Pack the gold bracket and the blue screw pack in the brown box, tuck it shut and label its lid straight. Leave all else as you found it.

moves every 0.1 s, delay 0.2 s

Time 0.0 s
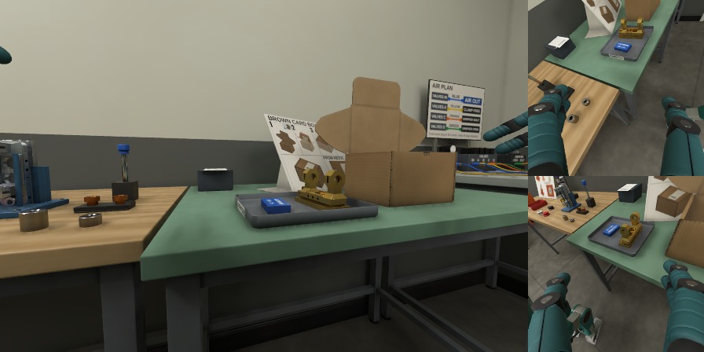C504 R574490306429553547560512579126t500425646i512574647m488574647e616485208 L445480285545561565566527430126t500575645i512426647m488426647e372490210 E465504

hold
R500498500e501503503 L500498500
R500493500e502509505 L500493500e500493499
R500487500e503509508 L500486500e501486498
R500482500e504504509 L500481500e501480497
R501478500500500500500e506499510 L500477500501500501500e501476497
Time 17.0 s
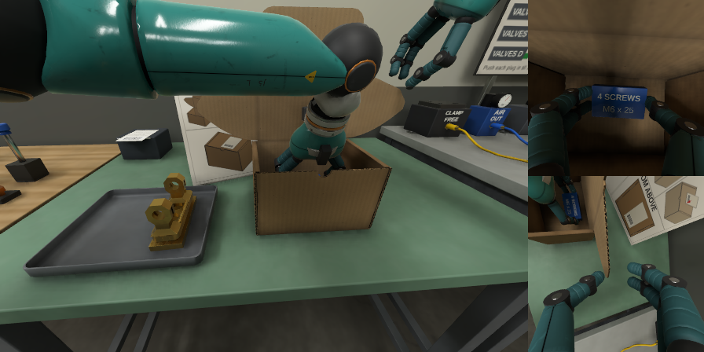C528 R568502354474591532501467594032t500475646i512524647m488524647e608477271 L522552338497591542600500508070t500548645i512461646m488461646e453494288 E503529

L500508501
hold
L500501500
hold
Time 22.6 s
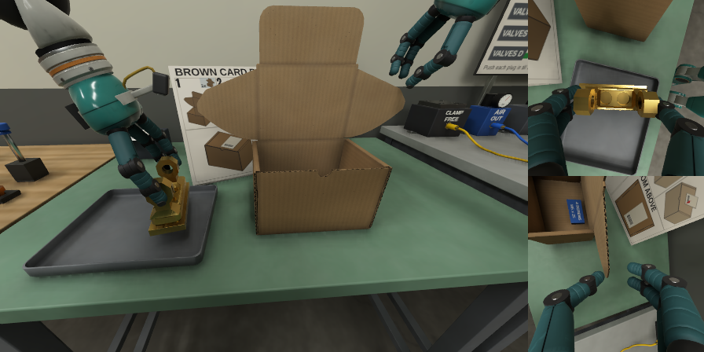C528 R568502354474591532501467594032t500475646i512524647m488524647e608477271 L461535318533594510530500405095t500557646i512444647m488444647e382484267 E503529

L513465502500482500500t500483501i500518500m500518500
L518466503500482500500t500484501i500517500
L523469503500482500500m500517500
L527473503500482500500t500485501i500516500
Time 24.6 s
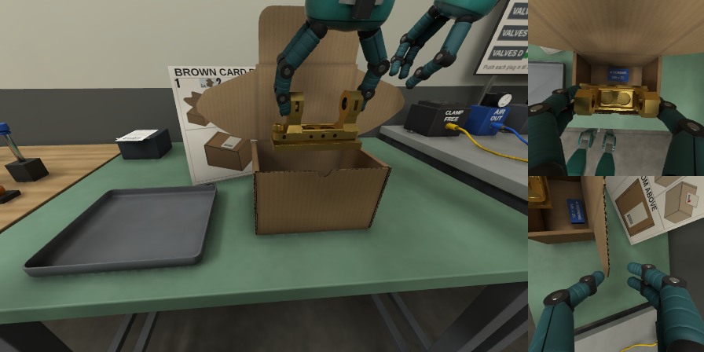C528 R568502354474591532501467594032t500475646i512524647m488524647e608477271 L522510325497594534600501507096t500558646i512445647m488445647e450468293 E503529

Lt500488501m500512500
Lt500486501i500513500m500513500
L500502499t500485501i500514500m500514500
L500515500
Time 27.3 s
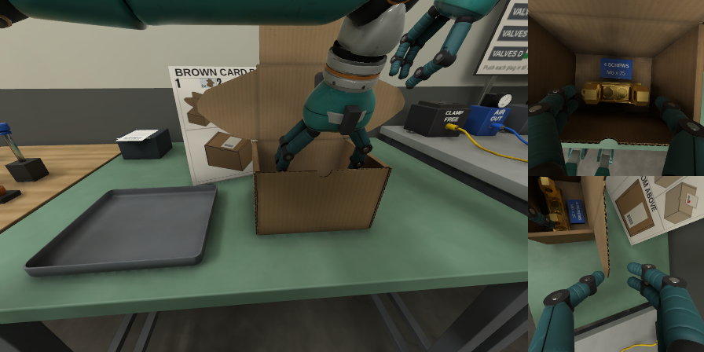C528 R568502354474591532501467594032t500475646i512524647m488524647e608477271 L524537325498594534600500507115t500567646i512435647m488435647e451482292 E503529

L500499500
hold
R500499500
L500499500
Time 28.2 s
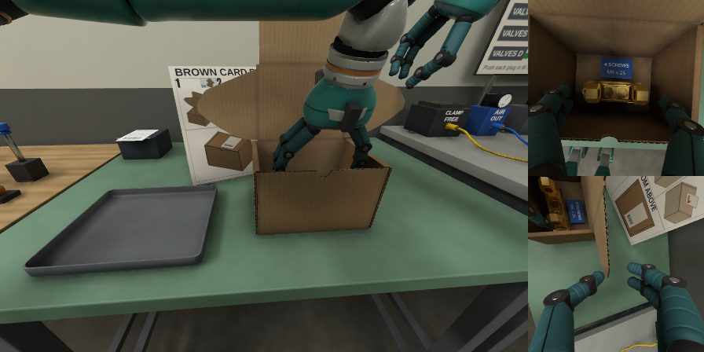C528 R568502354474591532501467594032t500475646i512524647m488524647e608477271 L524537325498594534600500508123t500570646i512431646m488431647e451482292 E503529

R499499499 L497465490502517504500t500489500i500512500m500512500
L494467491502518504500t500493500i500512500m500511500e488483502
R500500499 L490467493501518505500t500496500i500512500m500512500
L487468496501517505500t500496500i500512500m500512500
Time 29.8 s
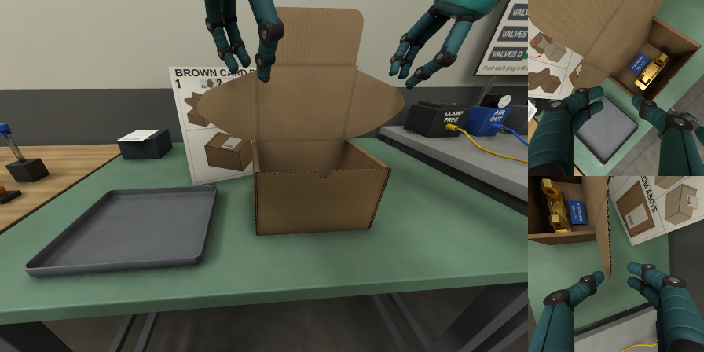C528 R567502353474591532501467594032t500475646i512524647m488524647e608477270 L494498329512591539561524424037t500530646i512475647m488475647e415459289 E503529

L472501521502517504500
R499500500 L473504521502517505500
R499500500 L477510521502517505500
L483513520502515504500
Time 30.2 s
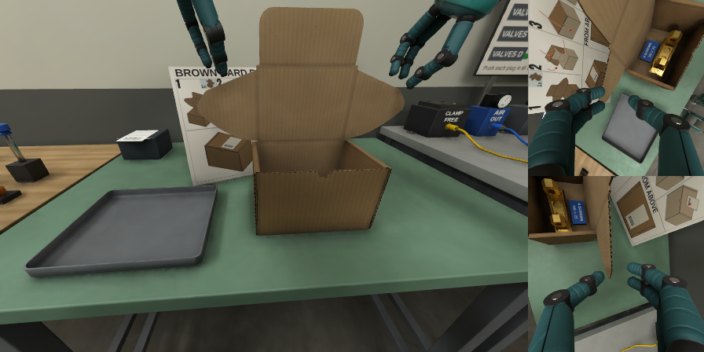C528 R567502353474591532500467594032t500475646i512524647m488524647e609477270 L481497338517591538538530412032t500526645i512477647m488477647e404460285 E503529

L491511512501510502500
L496504505
hold
hold
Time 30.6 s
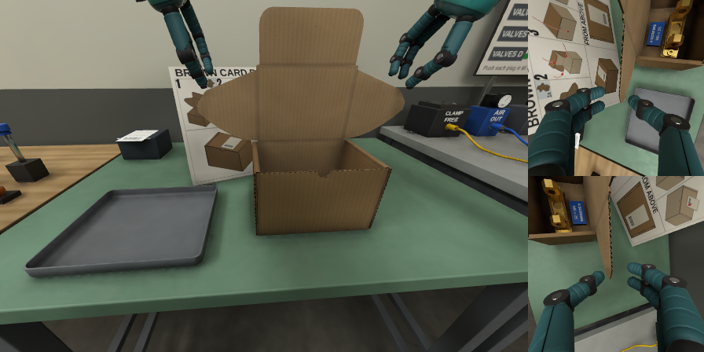C528 R567502353474591532500467594032t500475646i512524647m488524647e609477270 L473501345520591536516533407032t500526645i512477647m488476647e401462283 E503529

hold
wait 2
L500501500
R500501500
hold
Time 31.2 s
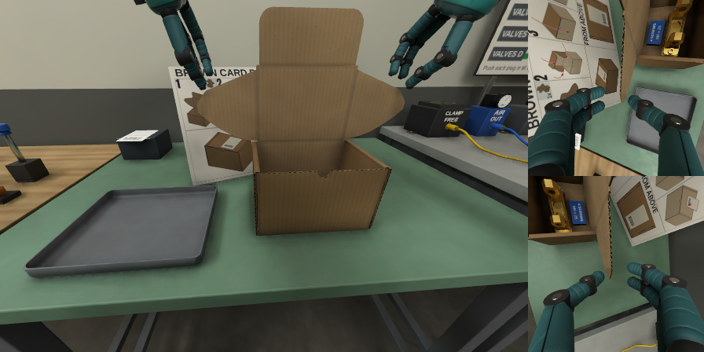C528 R567502353474591532500467594032t500475646i512524647m488524647e608477270 L473501345520591536516533407032t500526645i512477647m488476647e400462283 E503529

hold
hold
R498508500t500506500i500494500m500494500 L504508500t500496500i500505500m500505500
R496516500 L507516500
R495521500t500506500i500494500m500494500 L507521500t500496500i500505500m500505500
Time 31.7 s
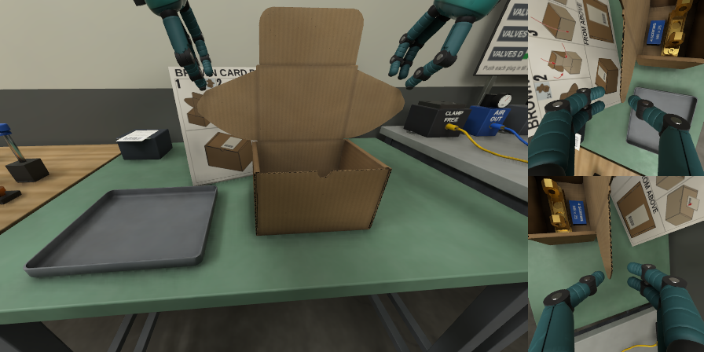C528 R567502353474591532500467594032t500475646i512524647m488524647e608477270 L473502345520591536516533407032t500526645i512477647m488476647e400463283 E503529

R495519500t500506500i500494500m500494500 L506519500t500496500i500505500m500505500
R496515499t500506500i500494500m500494500 L503514500t500496500i500505500m500505500
R497508499t500506500i500494500m500494500 L502508500t500496500i500505500m500505500
Rt500506500i500494500m500494500 L501504500t500496500i500505500m500506500
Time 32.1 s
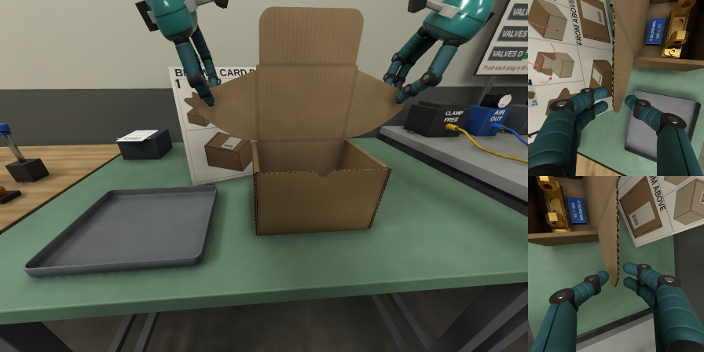C528 R565509353474591532500467594020t500481646i512518647m488518647e609481269 L476509345520591536516533407023t500522645i512481647m488481647e402466284 E503529

R500501499499501500500t500506500i500494500m500494500 L501502499499499500500t500496500i500505500m500505500
R500500496496507500500t500506500i500494500m500494500 L501500495496493500500t500496500i500505500m500506500
R500500491492513500500t500505500i500494500m500494500e496500504 L502499491492487499500t500496500i500505500m500506500
R499499488491515500500t500505497i500496497m500495497 L504499489491485498500t500496501i500505500m500506500
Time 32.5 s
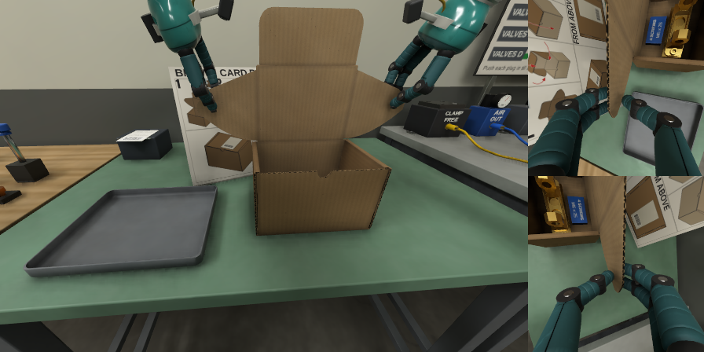C528 R564513352474591532501468595003t500490646i512510647m488510647e609482269 L477512345520591536517533407011t500516645i512488647m488488647e402468284 E503529

R498499487491516500500t500511494i500492496m500490495 L504499488491484498500t500496500i500505499m500501499
R496499487491517501500t500516491i500490494m500487493 L505499487491483498500t500495500i500504500
R495499487491517502500 L506499487492483497500t500499500i500501500m500503499
R494499487492516503500m500485493 L508500488492484496500t500495498i500505498m500509497
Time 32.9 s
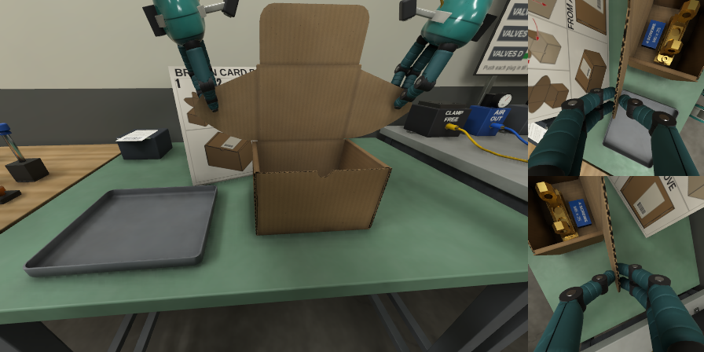C528 R564512348480595526518478596000t500491646i512507647m488509647e608482270 L477512341516594529534522409002t500512646i512493647m488492648e405466286 E503529

R493499487492516504500t500515492i500491496 L509500488493484495500t500490495i500510495m500515495
R492499488492517505500 L509500489493483495500t500485492i500513493m500516493
R491499488492517505500 L510499489493483494500m500514494
R491499489493516505500 L510499490494483494500i500513494
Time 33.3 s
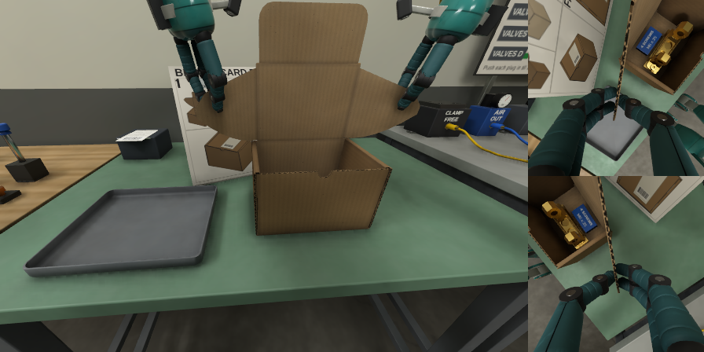C528 R562512342483597517546493589000t500492645i512506646m488508647e607482271 L481512335514597520560507420000t500510645i512494647m488493647e408467287 E503529

R491499489493516505500 L511500491494484493500t500485493
R490500490493516506500e504497498 L511500492495484493500
R490500491494517507500m500487495 L512500492495483493500
R490499491495517507500 L513500493496483492500
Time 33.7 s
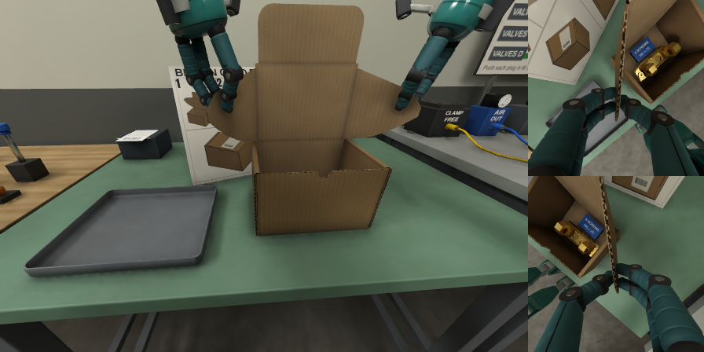C528 R558512337479597511567506574000t500492645i512507646m488507646e607483271 L485511331519597514579494438000t500509645i512494646m488495647e409468287 E503529

R489499492495517507500 L513500494497484492500
R488500493495517508500 L513500494497484492500m500511495
R488500493496516508500 L513500495497484491500
R488500494497516508500 L513500497498484491500
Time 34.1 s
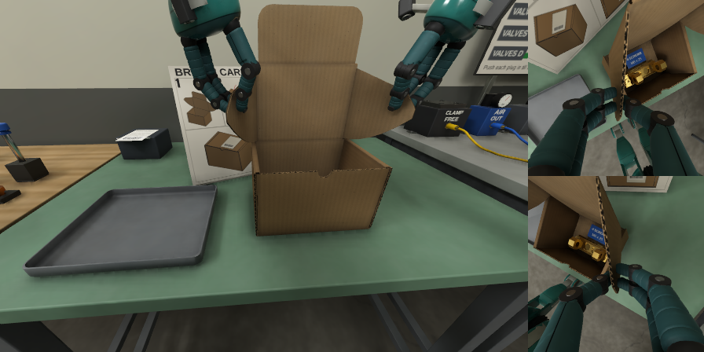C528 R554512333472596510582519553000t500492645i512507646m488507646e609483269 L490511328526596514590481461000t500510646i512494647m488495646e409470287 E503529

R488500495498517509500 L514500497499484491500
R487500496498517509500 L514500498500483491500
R487500497499516509500 L514501499501484491500t500483491i500514493m500509496
R487501497501515510500 L513502499502485491500
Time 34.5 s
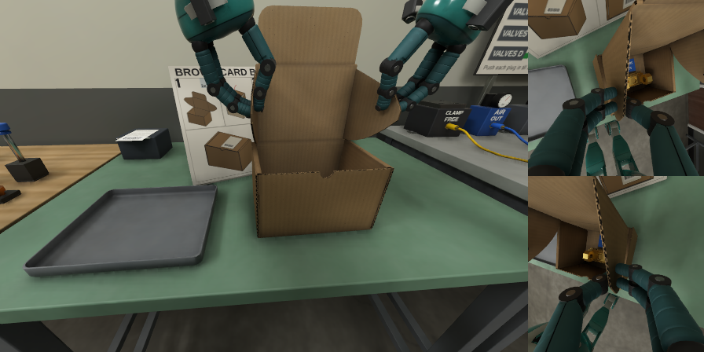C528 R548512330464592513590531530000t500491646i512507646m488507646e610487267 L496511326534592519594468486000t500511646i512494647m488496646e409473287 E503529

R489504497503514510500t500517491m500490495 L513504498505487491500
R492508494508510509500 L511508494510490492500
R495511491514506508500 L508512490514494494500
R499514488517501506500 L504515488517500497500
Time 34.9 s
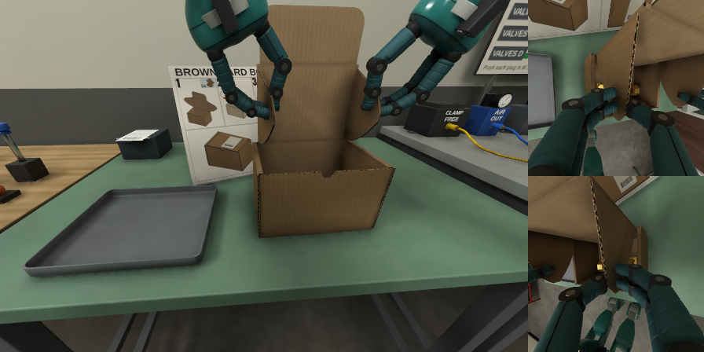C528 R542513329456587523590543509000t500490646i512507646m488507646e613492263 L502512326539587531590457507000t500511646i512493646m488495646e409476287 E503529

R503516489517496503500 L501517487518505500500
R505517490517493501500 L498518489518507502500
R506518492518492500500 L496519490517509502500
R506518493517491500500 L495520491517510503500
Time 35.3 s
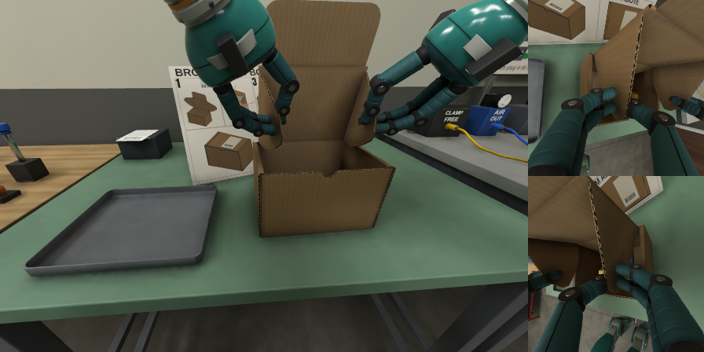C528 R542518325451576544587547516000t500490646i512508646m488507646e620501250 L503517322540576552589454499001t500512646i512493646m488494646e406482285 E503529

R506517494516492499500 L496520493516509503500
R504511497510495500500 L498513496510506502500
Rt500519490i500490497m500489496
L501503500
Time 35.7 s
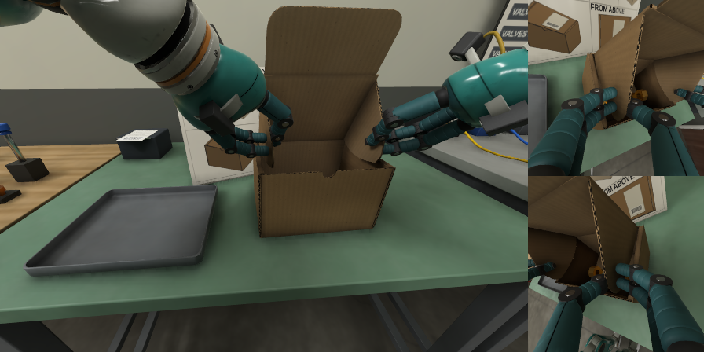C528 R545525322447563557585538536000t500490646i512508646m488507646e625507236 L501524318542563565590462479001t500512646i512494646m488494646e402490281 E503529

hold
Rt500514493i500493498m500492497
R499500500t500505498i500497499m500497499 Li500514494m500509497
R499499500t500499500i500501500m500501500
Rt500498500i500502500m500502500
R500498500500499500500t500497500i500503500m500503500
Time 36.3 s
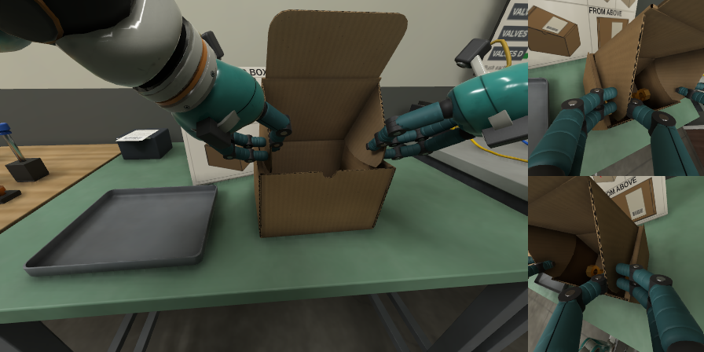C528 R545526321446561558584537539001t500490646i512508646m488508646e625508234 L501525318542562567590463477001t500512646i512494646m488494646e401491280 E503529

R501497498t500496499i500504500m500504500
R501495495t500488499i500513500m500513500
R501489488t500482499i500523499m500520500 L500502500500502499500
R502481483500499500500t500477499i500533498m500526500
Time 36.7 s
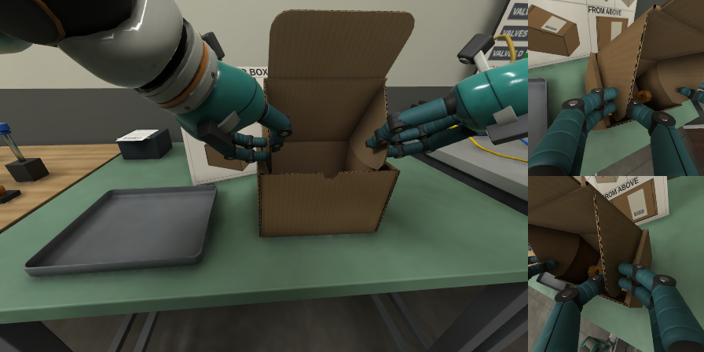C528 R545525320446561557584537540010t500485646i512513646m488512646e626508234 L501525318542562566590463477000t500512646i512495646m488494646e401491280 E503529

R503472483502494496500t500483500i500520500m500523500e510481496
R504464486504489493500t500490500i500508501m500512500
R504457494505486491500i500499501m500503500 Lt500481490i500511495
R503456501505485491500
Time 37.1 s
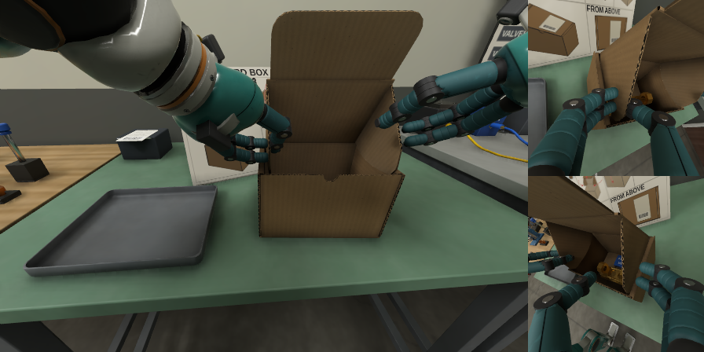C528 R546517314445562556583535543057t500464645i512540646m488536646e629502232 L501526318543562566590463476000t500512646i512496646m488494646e401491280 E503529

R501455508506485491500
R499455513506485490500
R495458519505485490500
R491461524505485491500
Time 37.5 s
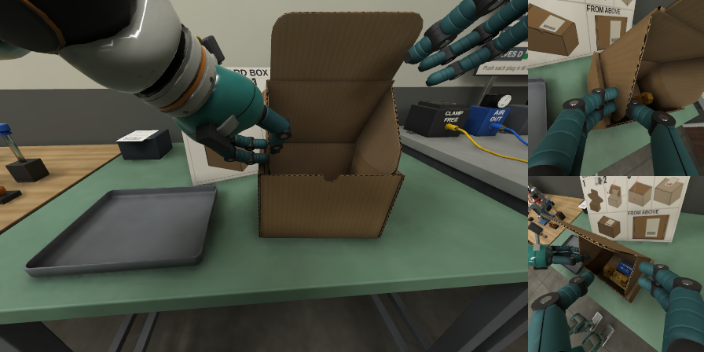C528 R547496315442566549574517565062t500460645i512540647m488539646e631489238 L501526318543562566590463475000t500511646i512496646m488494646e401491280 E503529

R485467527506485491500
R479473530506485491500
R472483530506485491500
R467493528506486490500
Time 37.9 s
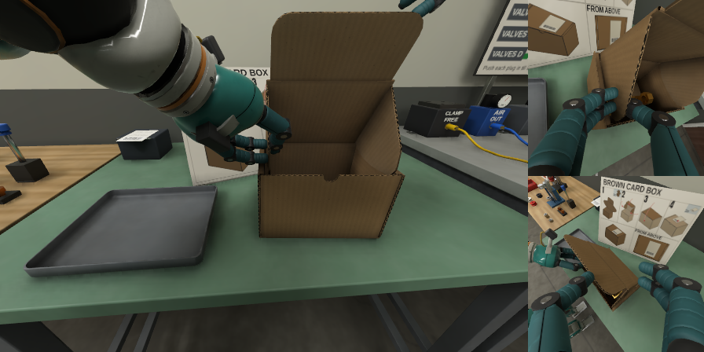C528 R542480325441570541558501582062t500460645i512540647m488539646e623479255 L501526318543562566590463475000t500511646i512496646m488494646e401491280 E503529

R462502523506486490500
R459509517506486491500
R458513507506486491500
R460514497506487491500
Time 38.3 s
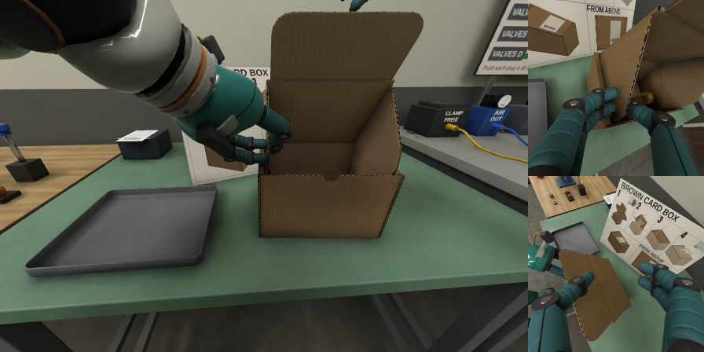C528 R527478336444575533537487592062t500460645i512540647m488539646e607474271 L501526318543562566590463475000t500511646i512496646m488494646e401491280 E503529

R473513487504492494500
R488513480502498498500
R497514478501501498500e508511495
R500515480502502497500
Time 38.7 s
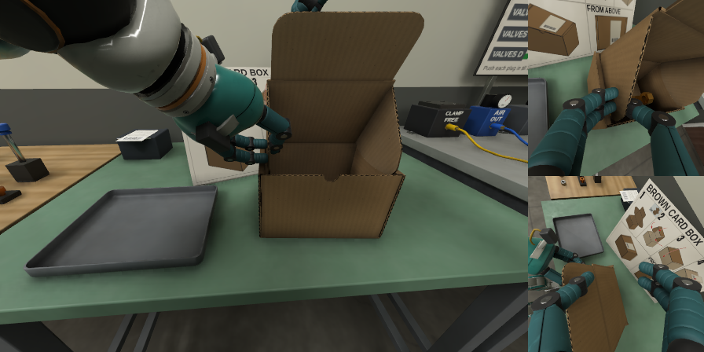C528 R512484333447579530520477595062t500460645i512540647m488539646e597473278 L501526318543562566590463475000t500511646i512496646m488494646e401491280 E503529

R500519482502501496500
R501523485501501495500t500498500
R504526490501501495500
R508527496502501495500t500495500
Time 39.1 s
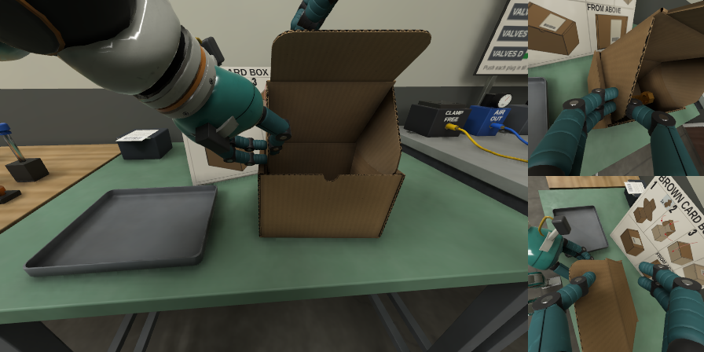C528 R512491325451581534521473594059t500463645i512540647m488539646e600477276 L501526318543562566590463476000t500511646i512496646m488494647e401491280 E503529

R510527501502501495500t500495501
R511527506502502495500t500495501
R512525511502502495500
R511522513502501495500
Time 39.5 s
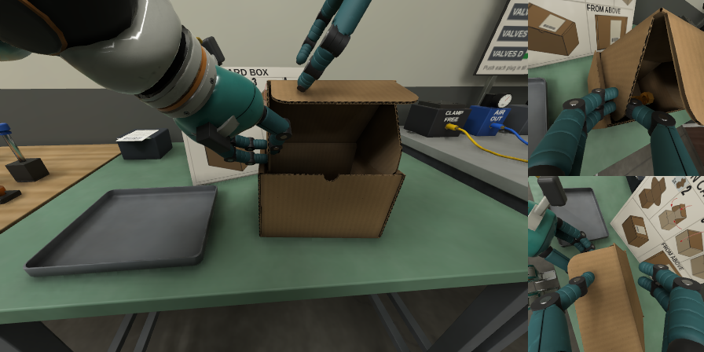C528 R515501324457583537521469593062t500460645i512540647m488539646e603481274 L501526318543562566590463475000t500511646i512495646m488494647e401491280 E503529

R507513510
Rt500501500
Rt500502500
Rt500503500
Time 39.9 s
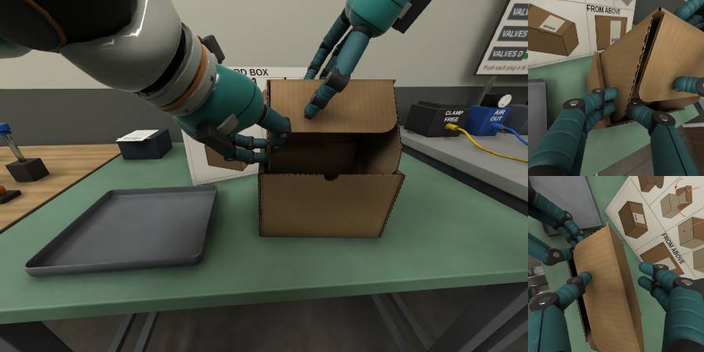C528 R519508327462584539520467592066t500456646i512540647m488539646e604483273 L501526318543562566590463475000t500511646i512495646m488494647e401491280 E503529

Rt500504500 Lt500485493i500508497m500507498
R503501500501503499500 L500500499t500495498i500503499m500502499
R505501499501505499500t500505499 Lt500501500i500499500m500499500
R506501499501506500500 L500499498t500502500i500498500m500498500
R506501499501507500500 Lt500503499i500497499m500497500
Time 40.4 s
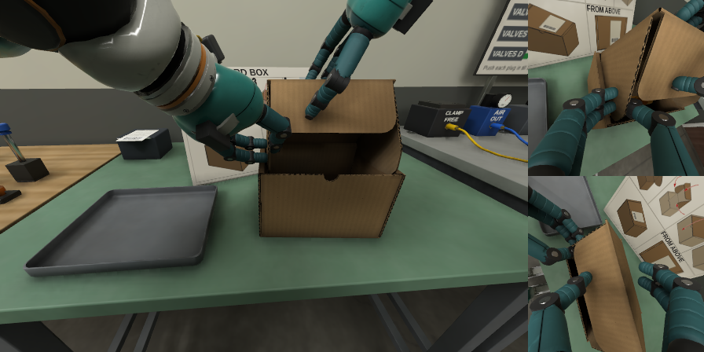C528 R519508327464584540523466591065t500457646i512540647m488539646e604483273 L501526318543562566590463475001t500512646i512495646m488493647e401491280 E503529

R507501499501507500500t500503500 L500498497t500504500i500496500m500496500
R507503499501506500500t500503500 L500495495t500511499i500486500m500485499
R506509498500504500500 L500488489t500514500i500482501m500482499
R505517497499501499500 L498483486500500501500t500510500m500481499
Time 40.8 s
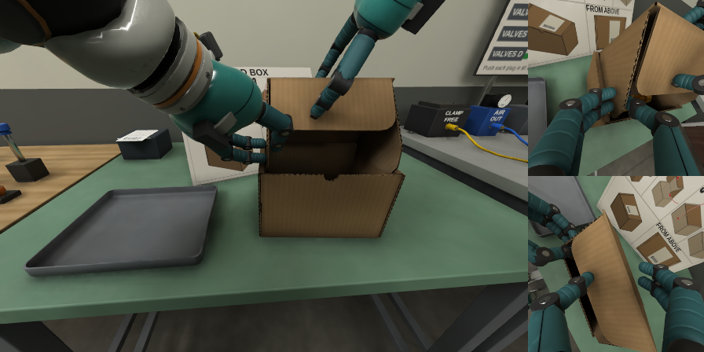C528 R522509327467583545531465588062t500460645i512540647m488539646e605484272 L501525317544561566589463475009t500516646i512491646m488489647e400491280 E503529

R505520495t500501501 L486486494502503506500t500505500i500491500m500492500
R505521494t500500501 L473491504503506512500
R505522493502501500500t500500501 L466496513504507514500m500502501
R504521492504502499500 L465501518504507515500i500499500e475472486
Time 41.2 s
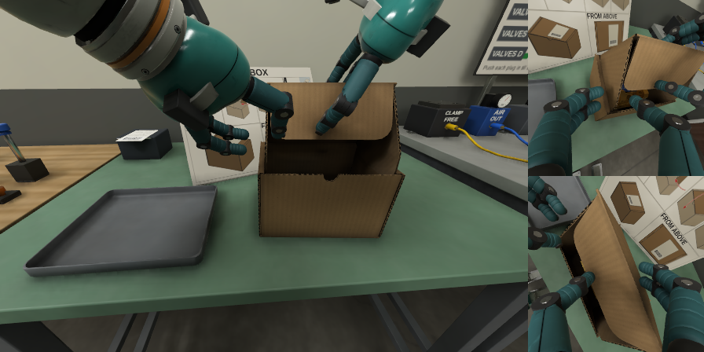C528 R524515325469584545533465588062t500461645i512540647m488541646e607486269 L497519313542563566591469471038t500528646i512475647m488471646e398487280 E503529

R503519492504502499500t500501500m500496500 L465504521504508515500e478474486
R502516492501501500500i500499500m500498500 L465505522504508516500m500501500e480478486
R502515492493498501500t500506499i500497500m500495500 L465507521504507516500e483483487
R501510493488495502500t500507499i500495500 L466504522505507515500
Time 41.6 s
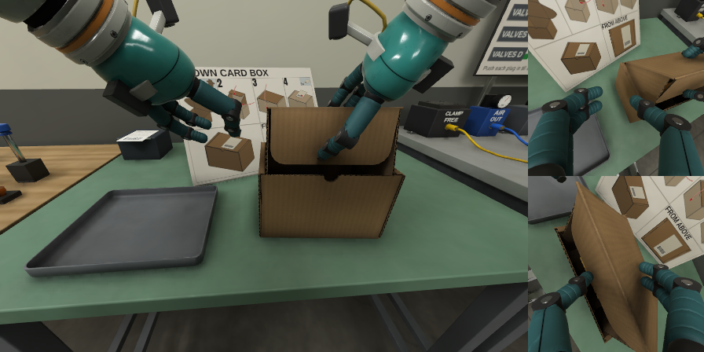C528 R525523321470581550534460585065t500459646i512540647m488543646e610491266 L481520321535567565591492460038t500528646i512474646m488473647e388475274 E503529

R501510492486494503500m500494500 L466506522504507515500
R501511492487494503500 L466506522504508515500
R501512493489495502500 L466506522504508515500
R501511493491496502500t500503500i500498500m500491500 L466506521504507515500
